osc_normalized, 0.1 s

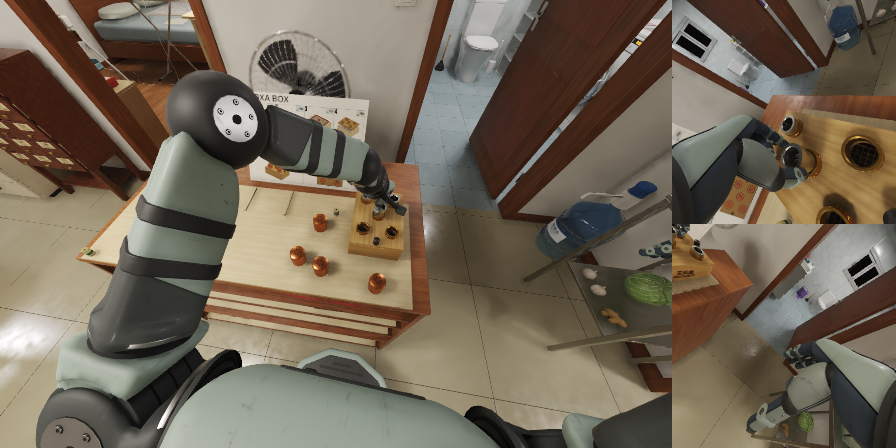R 345 -461 287, 1 0 -100, 100 -4 1, 81, tips 13 -10 103, 18 89 104, 3 90 105, -11 90 102. L 557 -38 124, -1 1 -100, -92 39 1, 20, tips 13 -15 105, 12 -59 105, 6 -36 58, -9 -35 51. Base. Head 11 54. Camera 126 12 614, 57 11 -81, 19 -98 0

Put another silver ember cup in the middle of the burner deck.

[0.000, 0.000, 0.000, 0.000, 0.000, 0.000, -1.00, 0.000, 0.000, 0.000, 0.000, 0.000, 0.000, 0.000, 0.000, 0.000, 0.000, 0.000, 0.000, -0.002, -0.002, -0.035, 0.000, 0.000, 0.000, 0.87, 0.000, 0.000, 0.000, 0.000, 0.000, 0.000, 0.000, 0.000, 0.000, 0.000, 0.000, 0.000, 0.000, 0.000, 0.000, 0.000, 0.000]
